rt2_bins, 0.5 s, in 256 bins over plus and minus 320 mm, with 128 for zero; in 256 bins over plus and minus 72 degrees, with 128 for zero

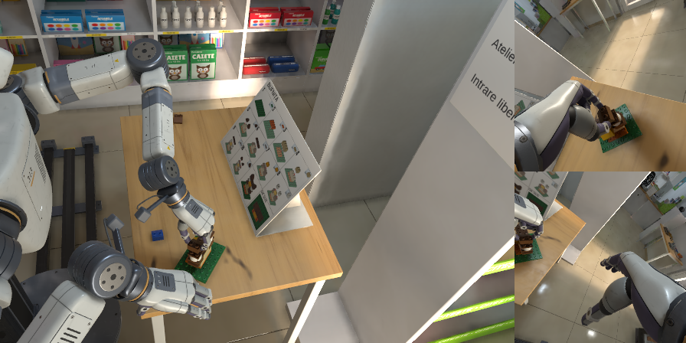R 390 -345 267, 0 0 -100, 100 0 0, 96, tips 15 -12 123, 21 106 124, 4 106 125, -13 107 122, -28 104 102. L 470 -124 125, 0 0 -100, -80 60 0, 15, tips 15 -26 124, 16 -66 125, 7 -45 63, -10 -43 56, -22 -42 51. Base. Camera 364 -708 1035, 26 64 -72, 96 -25 12

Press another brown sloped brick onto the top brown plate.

0 128 128 128 128 128 128 0 128 128 128 128 128 128 128 128 128 128 128 128 128 128 128 128 127 125 128 128 128 254 128 128 128 128 128 128 128 128 128 128 128 128 128 128 128 128 128 128
